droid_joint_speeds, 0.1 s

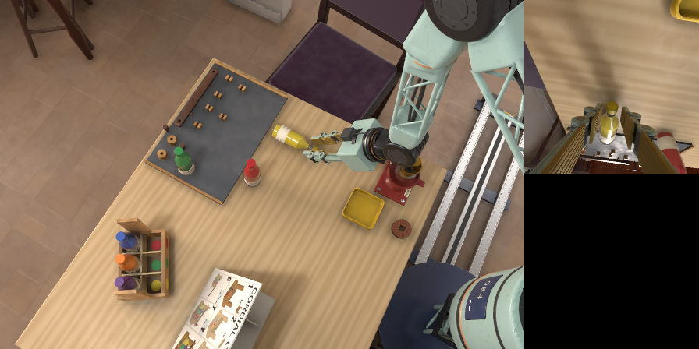R joints 20 55 137 -18 -49 -5, 715 -171 44, 62 2 -79, -3 100 0, 41. Torso joints 176. Base. Camera 585 357 1276, 17 -28 -94, -86 -51 0

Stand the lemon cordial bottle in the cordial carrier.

[-0.01, 0.02, -0.02, 0.01, 0.00, 0.00, 0.77, 0.000, 0.000, 0.000, 0.00]
